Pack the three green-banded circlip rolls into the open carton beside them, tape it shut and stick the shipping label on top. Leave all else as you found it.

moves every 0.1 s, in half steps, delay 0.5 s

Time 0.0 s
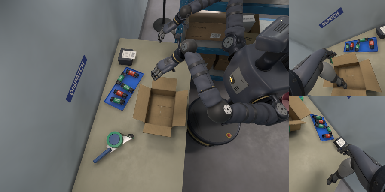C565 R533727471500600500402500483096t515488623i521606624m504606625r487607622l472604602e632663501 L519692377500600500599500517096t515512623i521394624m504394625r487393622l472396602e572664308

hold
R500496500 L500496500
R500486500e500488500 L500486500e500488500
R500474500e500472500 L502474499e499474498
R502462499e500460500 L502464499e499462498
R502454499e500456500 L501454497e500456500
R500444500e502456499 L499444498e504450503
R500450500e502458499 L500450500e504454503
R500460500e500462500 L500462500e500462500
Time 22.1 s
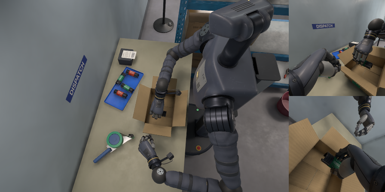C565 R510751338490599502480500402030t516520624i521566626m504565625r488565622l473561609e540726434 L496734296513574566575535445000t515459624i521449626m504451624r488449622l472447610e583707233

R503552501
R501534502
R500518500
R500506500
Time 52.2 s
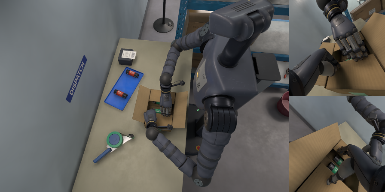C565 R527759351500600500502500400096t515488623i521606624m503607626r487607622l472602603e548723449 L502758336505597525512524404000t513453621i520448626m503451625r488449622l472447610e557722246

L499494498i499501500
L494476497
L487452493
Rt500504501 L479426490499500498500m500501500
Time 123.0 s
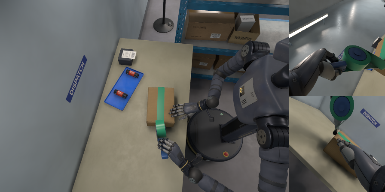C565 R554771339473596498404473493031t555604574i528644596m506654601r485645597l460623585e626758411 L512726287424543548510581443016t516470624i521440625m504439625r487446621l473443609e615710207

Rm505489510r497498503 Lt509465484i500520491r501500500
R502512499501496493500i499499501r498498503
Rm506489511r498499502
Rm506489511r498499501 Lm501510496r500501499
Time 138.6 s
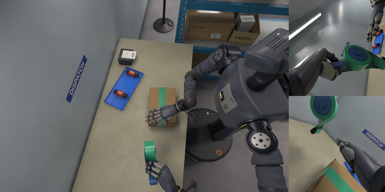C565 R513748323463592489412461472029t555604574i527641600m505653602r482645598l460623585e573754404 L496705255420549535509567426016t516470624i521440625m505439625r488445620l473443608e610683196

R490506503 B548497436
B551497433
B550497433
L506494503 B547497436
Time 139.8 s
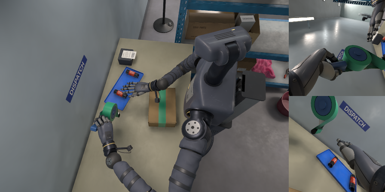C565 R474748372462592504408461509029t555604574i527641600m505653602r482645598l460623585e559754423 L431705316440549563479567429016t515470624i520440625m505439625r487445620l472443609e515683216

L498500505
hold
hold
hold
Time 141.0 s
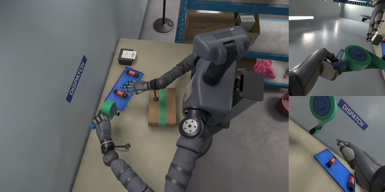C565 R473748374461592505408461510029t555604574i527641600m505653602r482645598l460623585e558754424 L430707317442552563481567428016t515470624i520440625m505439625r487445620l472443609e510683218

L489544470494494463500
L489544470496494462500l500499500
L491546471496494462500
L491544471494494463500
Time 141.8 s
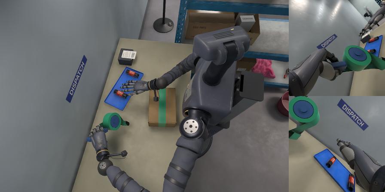C565 R473748373461592505408461510029t555604574i527641600m505653602r482645598l460623585e558754424 L427727304472580553521559422016t515470624i520440625m505439625r488445621l471442609e509683219

L489546470496494462500
L491546469494494463500
L490548472494494463500
L490548472494494463500
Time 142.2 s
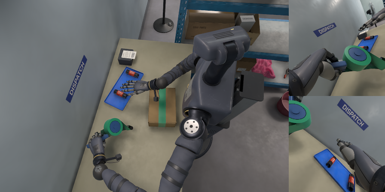C565 R473748373461592505408461510029t555604574i527641600m505653602r482645598l460623585e558754424 L426738297493587548540547421016t515470624i519440625m505439625r488445621l471442609e504685221

L489548470494494463500
L489548470494494463500
L490552472495494464500
L493564479497496472500
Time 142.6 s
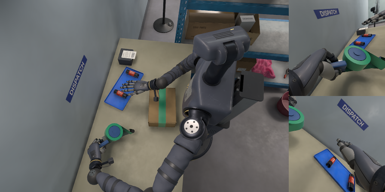C565 R473748373461592505408461510029t555604574i527641600m505653602r482645598l460623585e558754424 L424749290516588544554529421016t515470624i519439625m505439625r488445621l472443609e498688225

L495572487498498483500
L499562494498498492500t502466484i501520491r501503499l500499500
L501544497
L503530501
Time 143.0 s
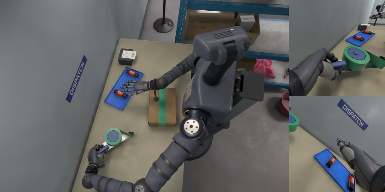C565 R473748373461592505408461510029t555604574i527641600m505653602r482645598l460623585e558754424 L422761283539583541563509423015t515469624i519439625m505438625r488445621l472443609e490693233

L501522502
L500512500t501466485r500502499l501501500
L500506500
hold
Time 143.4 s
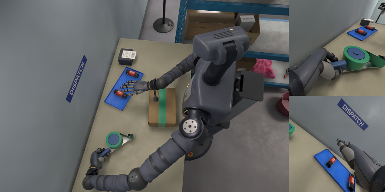C565 R473748373461592505408461510029t555604574i527641600m505653602r482645598l460623585e558754424 L422775281547579540565500424015t516469624i521438625m505438625r488445621l472443609e483702244

hold
hold
L500502500t500482494i499510496m500506498r500501499
L500500500t500499500i500501500m500501500r500500501
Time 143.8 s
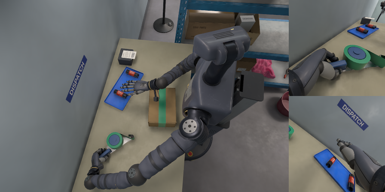C565 R473748373461592505408461510029t555604574i527642600m505653602r482645598l460623585e558754424 L422779281547579540565500424015t516469624i522438625m505438625r488445621l472442609e482706249

Lt500501500i500499500m500499500r500498500l500498500
Lt500502500i500497500m500497500r500497500l500497500
Lt500503500i500496500m500496500r500496500
Lt500508500i500492500m500492500r500488500l501491500
Lt499512500i500488500m500488500r500482500l500485501
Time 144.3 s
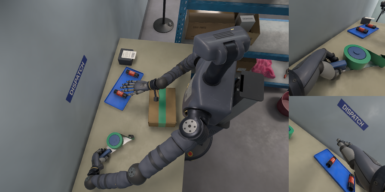C565 R473748373461592505408461510029t555604574i527642600m505653602r482645598l460623585e558754424 L422780281547578540565500424016t516470624i521438625m505438625r488444621l472443609e481707249

Lt499509500r500483499l500485500
Lm499495500r500489499l500487499
Lr500497500l500494499
hold
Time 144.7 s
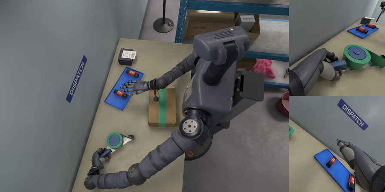C565 R473748373461592505408461510029t555604574i527642599m505653602r482645598l460623585e558754424 L422780281547578540565500424024t516473624i522434625m505434625r488440622l472439609e481707249

Li499500500
L501490502
L503472501t500499500
L502448499e508456464
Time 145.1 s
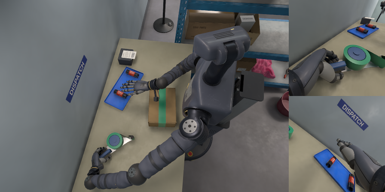C565 R473748373461592505408461510029t555604574i527642599m505653602r482645598l460623585e558754424 L422779281547579540565500424045t515483624i522423625m504423625r488422621l472421609e481706249

L499426498
L500412500
L501408502
L500420500
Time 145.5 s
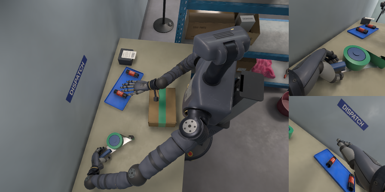C565 R473748373461592505408461510029t555604574i527642599m505653602r482645598l460623585e558754424 L422778281547579540565500424045t515484624i521423625m504423625r488422621l472420609e482706248

L500440500
L500464500
L500482500500500500500
L500492500
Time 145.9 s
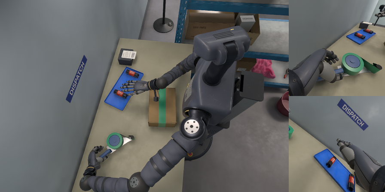C565 R473748373461592505408461510029t555604574i527642599m505653602r482645598l460623585e558754424 L422762281547579540565500424044t515483624i521423625m504423625r488422621l472420609e484695240

hold
Ri500502497
hold
hold
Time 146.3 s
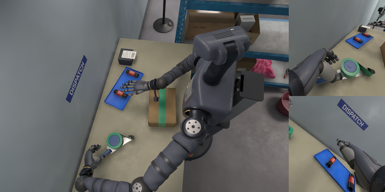C565 R473748373461592505408461510029t555604574i527642599m505653602r482645598l460623585e558754424 L422750281547579540565500424044t515483624i521423625m504423625r488422621l472420609e487689235

B496500501
B485500503
B470500506
L508494498 B457500510
B448499514
B444499514
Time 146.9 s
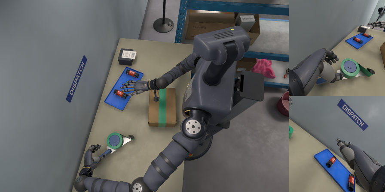C565 R473748373461592505408461510029t555604574i526641600m505653602r482645598l460623585e558754424 L422750281547579540565500424044t515483624i521423625m504423625r488422621l472420609e487688235

B446499511
B454499508
B466499507
B480500503
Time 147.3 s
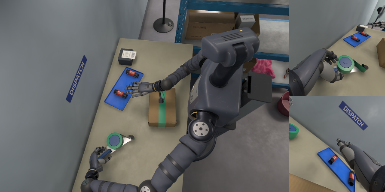C565 R484748369462592504408461509029t555604574i526641600m505653602r482645598l460623585e568754420 L433750276547579540566500425044t515483624i521423625m504423625r488422621l472420609e499688231

hold
hold
hold
hold
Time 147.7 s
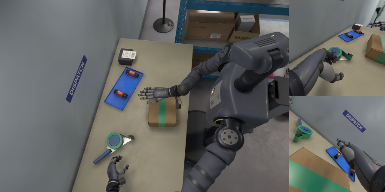C565 R506747358461592503408461505029t555604574i526641600m505653602r482645598l460623585e587754413 L459749263544579542569500427044t515483624i521423625m504423625r488422621l472420609e526688221

hold
hold
hold
hold
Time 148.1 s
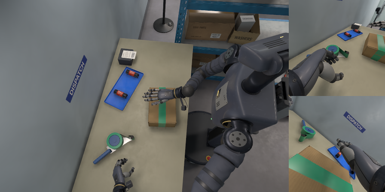C565 R510748356461592502408461505029t555604574i526641600m505653602r482645598l460623585e591754411 L464750261544579543569500428044t515483624i521423625m504423625r488422621l472420609e531688219

hold
hold
Rt502499501i500499501
Rt517484510i498491508m500495505r501499502
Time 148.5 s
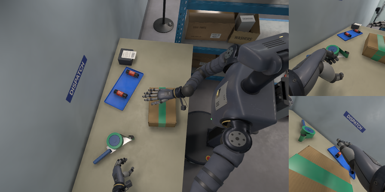C565 R510747356461592503408461505029t555604574i526641600m505653602r482645598l460623585e591754411 L464749261544579543569500428044t515483624i521423625m504423625r488422621l472420609e531688219

Rt522456528i497481516m500480515r502490509l502498503
Rt503428542i496473518m499472518r503482515l505496506
Rt461412540i497479512m499464516r504474517l508489512
Rt445431523i498485507m500475509r503480512l509487512
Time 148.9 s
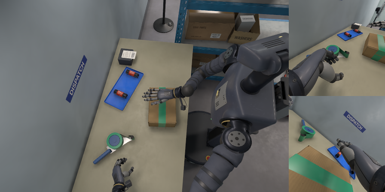C565 R510748357461592503408461505029t555604574i526641600m505653602r482645598l460623585e591754412 L463750261544579543569500428044t515483624i521423625m504423625r488422621l472420609e531688219

Rt454456505i499495502m500483504r502483508l506491508
Rt475479497r501488504
Rt491490497l502495503
R498500510501500502500t496507500i500492501m500492500r500489501l502492505
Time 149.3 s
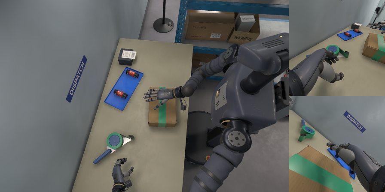C565 R510748357461592503408461505049t576563602i523620617m504634616r484635607l462621588e591754412 L463750261544579543569500428044t515483624i521423625m504423625r488422621l472420609e531688219

R494502528500500504500t498515501i500488501m500488500r500486501l501490505
R491506552500502509500t499515501i500490500m500488500r500487500l500490505
R485508575500504513500t500512500i500494498m500488500r500488500l500491504
R482510591502504517500t500512500i500492499m500488500r500488500l501491502
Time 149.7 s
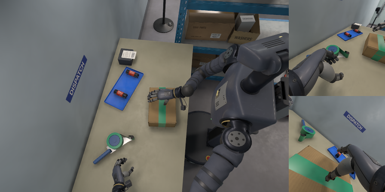C565 R510748357461592503408461505096t519491624i521605625m504607625r487610621l470607600e591754411 L463750261544579543569500428044t515483624i521423625m504423625r488422621l472420609e531688219

R481510598502502517500t500512500i500489500m500488500r500488500l501486501
R480512601502502517500t500511500i500487500m500488500r500488500l500490500
R480512601503504519500t500509500i500488500m500488500r500488500l499494499e556468561
R479510599503504519500t500499500i500496500m500496500r500496500l499498499e554470548
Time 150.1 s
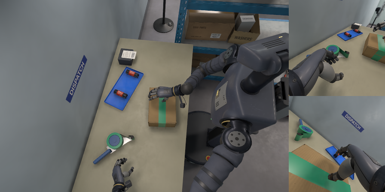C565 R508748362458591503410458505076t515502625i521593626m504595625r487594622l472595607e594753417 L463750261544579543569500428044t515483624i521423625m504423625r488422621l472420609e531688219

R479510599502504517500t500507498i500496499m500498499r500496500l500495500e548470540
R480512601500504518500t500501500i500498500m500497500r500497500l500499500
R480512601501504520500t500503500i500496500m500495500r500497500l500496500
R479512599503504519500t500501501i500496501
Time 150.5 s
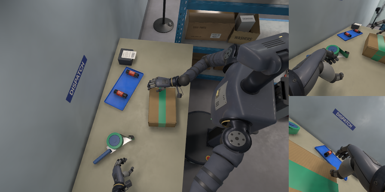C565 R504750383447585505416447506049t515516625i521581625m504580625r487579622l473579610e605746434 L463750261544579543569500428044t515483624i521423625m504423625r488422621l472420609e531688219

R479512599503504519500t501514497i500493499m500497499e529502494
R479510599503504519500t500501500i500499500m500500501e523516479
R478510597502504517500m500501500e514530466
R477510600502504517500
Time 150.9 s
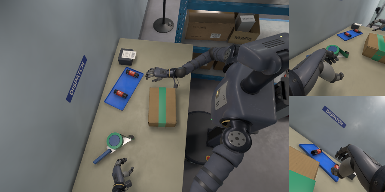C565 R499752405436577508424436508036t515522624i521574625m504574625r487572622l472575609e616740444 L463750261544579543569500428044t515483624i521423625m504423625r488422621l472420609e531688219

R477512600503504519500
R479512599503504519500
R481516598502504517500
R475522590501504515500e416536420
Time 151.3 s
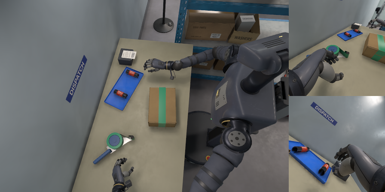C565 R494754427426567511434425508024t516530623i521568625m504570625r487571622l472572609e622739444 L463750261544579543569500428044t515483624i521423625m504423625r488422621l472420609e531688219

R463534576500502513500e401514448
R459540555501502511500e406500470
R465538527
R476526510
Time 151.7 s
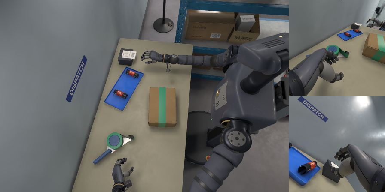C565 R488756450418556514445417509032t515524624i521570625m504571625r487571622l472572609e619750429 L463750261544579543569500428044t515483624i521423625m504423625r488422621l472420609e531688219

R488512504
R495504503
R498502501
hold
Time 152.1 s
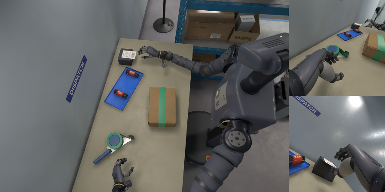C565 R481763466413548515453412509032t515524624i521570625m504571625r487571622l472572609e600755416 L463750261544579543569500428044t515483624i521423625m504423625r488422621l472420609e531688219

hold
R489502508
R476504515
R465504518
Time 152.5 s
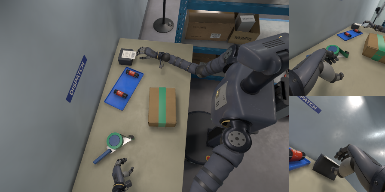C565 R477767468413547516454412509032t515524624i521570625m504571625r487571622l472572609e594753415 L463750261544579543569500428044t515483624i521423625m504423625r488422621l472420609e531688219

R461504516
R465500511
R474500507
R484500504
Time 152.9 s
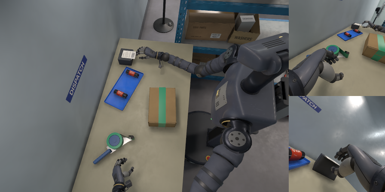C565 R476767469413547516454412509032t515524624i521570625m504571625r487571622l472572609e592753416 L463750261544579543569500428044t515483624i521423625m504423625r488422621l472420609e531688219

R492500502
hold
hold
hold
